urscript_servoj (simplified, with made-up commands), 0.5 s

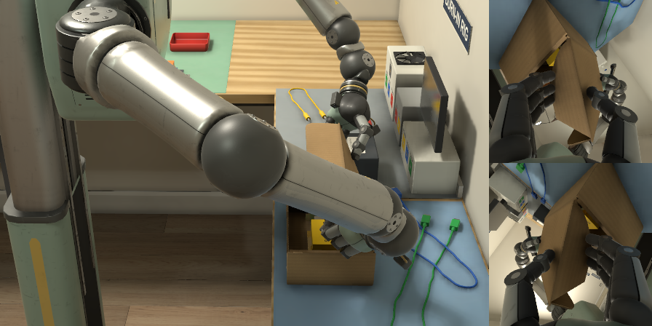R joints 88 54 -125 97 -16 45 -86, 472 -128 142, -17 86 -49, -67 -46 -58, 48, tips 0 -34 145, 23 32 146, 0 32 147, -23 34 147. L joints 89 50 -126 98 -12 42 -82, 472 94 141, -18 -86 -49, 67 -46 57, 49, tips 0 35 145, 23 -32 146, 0 -32 147, -23 -33 147. Torso joints 795. Base. Camera 336 -1308 943, -4 86 -50, 100 4 -2
right: servoj([1.5445, 0.9473, -2.1796, 1.6975, -0.2710, 0.7822, -1.5080])
right: rq_move(157)
right: set_thumb([0.000, -0.034, 0.145])
right: set_index([0.023, 0.032, 0.146])
right: set_middle([0.000, 0.032, 0.147])
right: set_ring([-0.023, 0.034, 0.147])
left: servoj([1.5467, 0.8801, -2.1987, 1.7114, -0.2035, 0.7302, -1.4317])
left: rq_move(155)
left: set_thumb([0.000, 0.035, 0.145])
left: set_index([0.023, -0.032, 0.146])
left: set_middle([0.000, -0.032, 0.147])
left: set_ring([-0.023, -0.033, 0.147])
set_torso([0.795])
set_base([0.000, 0.000, 0.0000])

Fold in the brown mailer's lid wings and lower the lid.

right: servoj([1.5796, 1.0046, -2.1781, 1.8769, -0.3829, 0.4837, -1.8423])
right: rq_move(159)
right: set_ring([-0.023, 0.030, 0.146])
left: servoj([1.5616, 0.9358, -2.1628, 1.8909, -0.3540, 0.4237, -1.7710])
left: rq_move(158)
left: set_thumb([0.000, 0.033, 0.146])
left: set_middle([0.000, -0.033, 0.146])
left: set_ring([-0.023, -0.031, 0.147])
set_torso([0.794])
set_base([0.000, 0.000, -0.0002])
